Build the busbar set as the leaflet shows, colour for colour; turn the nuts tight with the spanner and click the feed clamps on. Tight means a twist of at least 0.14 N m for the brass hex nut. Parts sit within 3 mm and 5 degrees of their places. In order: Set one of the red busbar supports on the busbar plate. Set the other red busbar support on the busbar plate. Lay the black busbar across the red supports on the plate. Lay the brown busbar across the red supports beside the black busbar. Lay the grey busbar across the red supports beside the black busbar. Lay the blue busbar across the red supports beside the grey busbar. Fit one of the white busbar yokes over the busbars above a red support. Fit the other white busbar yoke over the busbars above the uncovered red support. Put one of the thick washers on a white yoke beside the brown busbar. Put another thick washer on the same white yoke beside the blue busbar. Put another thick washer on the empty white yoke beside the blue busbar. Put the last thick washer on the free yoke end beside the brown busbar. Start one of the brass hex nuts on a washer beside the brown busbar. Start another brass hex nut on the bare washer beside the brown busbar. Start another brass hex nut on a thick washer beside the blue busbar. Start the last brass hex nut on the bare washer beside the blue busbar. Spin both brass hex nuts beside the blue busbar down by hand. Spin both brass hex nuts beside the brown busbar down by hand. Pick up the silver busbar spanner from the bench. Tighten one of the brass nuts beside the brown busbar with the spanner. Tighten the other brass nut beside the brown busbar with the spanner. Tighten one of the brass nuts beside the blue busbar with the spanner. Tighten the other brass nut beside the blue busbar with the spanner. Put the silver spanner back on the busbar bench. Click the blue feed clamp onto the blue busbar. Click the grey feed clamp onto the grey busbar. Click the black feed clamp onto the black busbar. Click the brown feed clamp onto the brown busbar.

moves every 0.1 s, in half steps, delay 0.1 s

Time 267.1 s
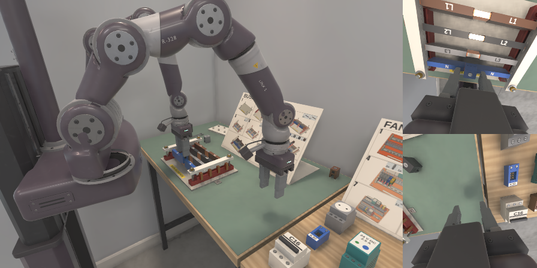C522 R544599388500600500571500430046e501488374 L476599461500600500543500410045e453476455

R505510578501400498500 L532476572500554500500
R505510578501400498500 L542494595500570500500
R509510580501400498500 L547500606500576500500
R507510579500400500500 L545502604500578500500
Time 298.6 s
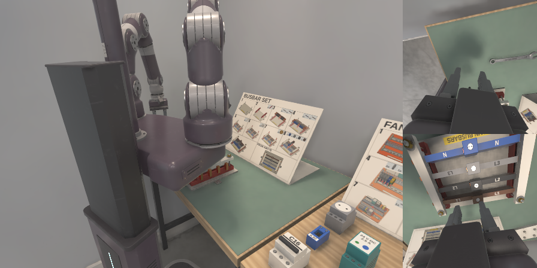C522 R506591463500600500449500586042e505470430 L441594531500600499598500517042e436475498

R547454418
R545456421
R540460430e510464438 Le498500499
R531470446
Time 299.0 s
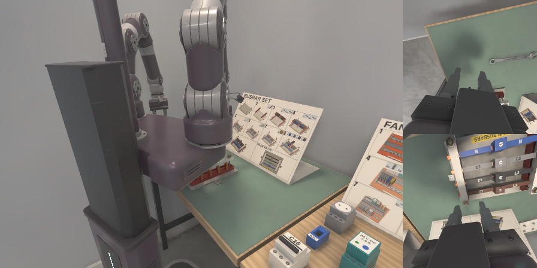C522 R517580445499600500449499586042e508461413 L441594531500600499598500517042e436476498

R520480462
R511490478
hold
hold
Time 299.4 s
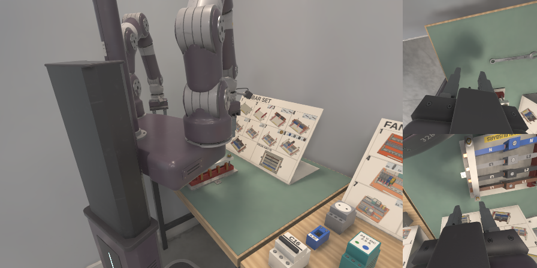C522 R519577440500600500449500586042e508459409 L441594531500600499598500517042e436475498

hold
hold
hold
R502500497
hold
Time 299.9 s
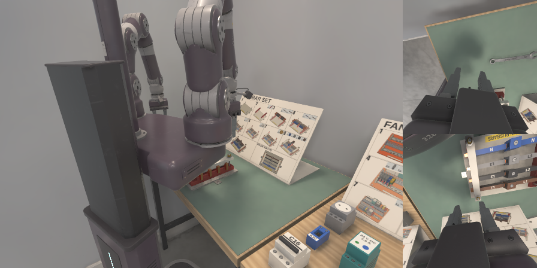C522 R520577440500600499449501586042e508459409 L441594531500600499598500517042e436475498

hold
hold
hold
hold
